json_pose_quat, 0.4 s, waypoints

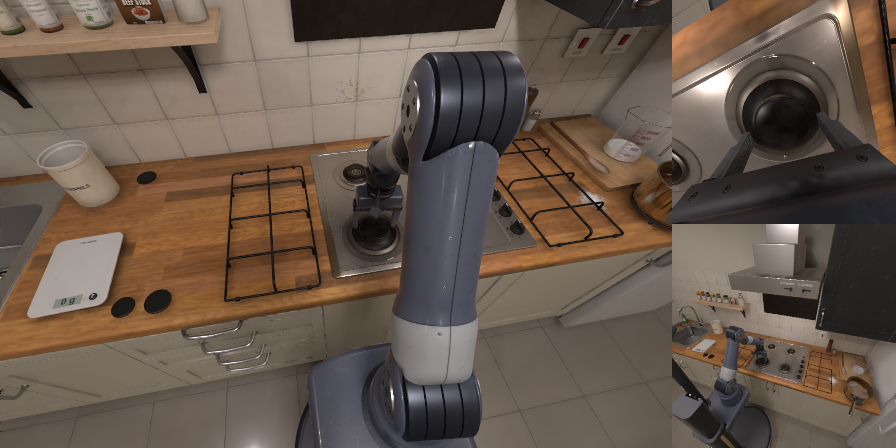R 484 -49 50, -1 1 -100, 13 99 0, 92. Base. Head -10 52. Camera 16 140 675, 61 -11 -79, -17 -99 0
{"arm": {"position": [0.484, -0.049, 0.050], "rotation": [0.004, -0.065, -0.998, -0.003], "gripper": 0.092}, "base": [0.000, 0.000, 0.000], "head": [-0.173, 0.906]}

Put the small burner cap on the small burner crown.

{"arm": {"position": [0.459, 0.089, 0.081], "rotation": [0.002, 0.065, -0.998, -0.001], "gripper": 0.070}}
